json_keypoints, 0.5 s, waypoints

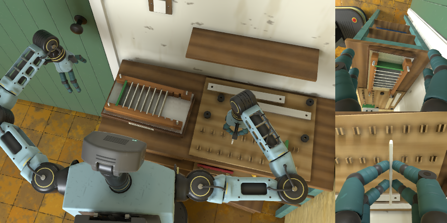R 335 -377 121, -1 -2 -100, 20 98 -2, 0, tips 19 -8 130, 19 8 130, -19 7 131, -19 -9 131. L 512 245 185, -1 -24 -97, 100 -1 0, 112, tips 19 66 131, 19 -66 131, -19 -66 131, -19 66 131. Base. Camera -209 -183 1409, 43 5 -90, 5 -100 -3
{"right": {"points": [336.1, -374.1, 241.3, 333.4, -386.7, 121.6, 337.5, -367.0, 121.1], "thumb": [18.7, -8.4, 130.2], "index": [18.6, 7.9, 130.3], "middle": [-18.6, 7.2, 130.7], "ring": [-18.6, -9.0, 130.6]}, "left": {"points": [512.6, 273.7, 301.9, 577.8, 244.1, 185.2, 446.1, 245.9, 185.5], "thumb": [18.6, 66.1, 131.0], "index": [18.6, -66.1, 131.0], "middle": [-18.6, -66.1, 131.0], "ring": [-18.6, 66.1, 131.0]}, "base": [0.0, 0.0, 0.000]}

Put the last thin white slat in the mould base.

{"right": {"points": [418.0, -177.7, 255.2, 415.7, -187.5, 135.3, 420.2, -168.0, 135.2], "thumb": [18.7, -1.2, 127.0], "index": [18.6, -2.3, 125.7], "middle": [-18.6, -4.3, 125.3], "ring": [-18.6, 2.0, 125.6]}, "left": {"points": [512.8, 274.3, 301.7, 577.9, 244.6, 185.0, 446.2, 246.4, 185.4]}}
